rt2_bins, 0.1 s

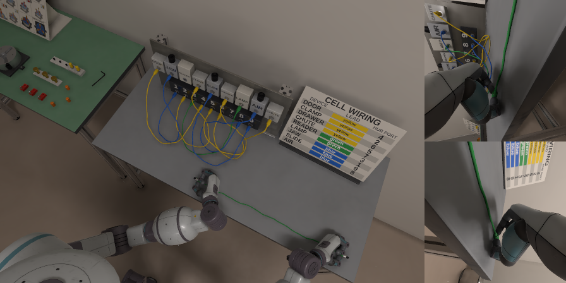R 614 -667 7, 4 -79 -62, 100 -2 8, 2, tips 23 43 133, 26 75 136, 9 55 93. L 621 11 7, 10 79 -61, -100 6 -8, 1, tips 23 -43 133, 26 -75 136, 9 -54 92. Base. Camera 300 -236 1279, 37 20 -91, 46 -89 0

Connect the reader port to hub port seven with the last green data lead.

0 128 128 128 128 128 128 255 129 132 126 129 124 126 128 128 127 128 128 128 128 128 128 255 128 126 127 129 130 127 128 128 128 128 128 128
